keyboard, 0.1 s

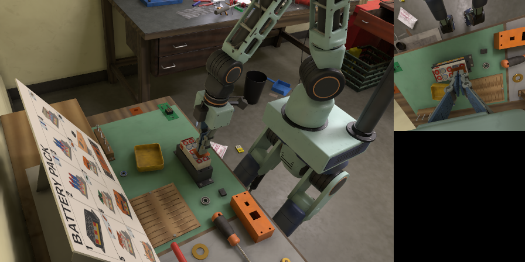R 88 673 674, -7 100 2, 51 5 -86, 1. Base. Camera 795, 7 67 74, 99 -11 0

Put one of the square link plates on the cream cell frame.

> f3 x1
